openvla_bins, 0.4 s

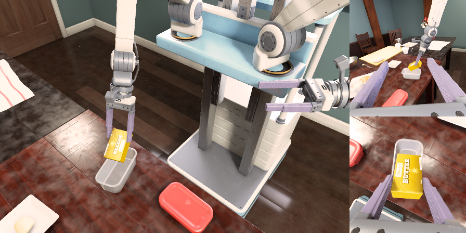R -182 64 834, -12 94 32, -95 -20 23, 60. L 227 -52 627, -100 1 10, 6 -66 74, 80. Camera 766, -1 -72 -69

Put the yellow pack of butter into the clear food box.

129 128 128 128 128 129 181 128 128 128 128 128 128 255
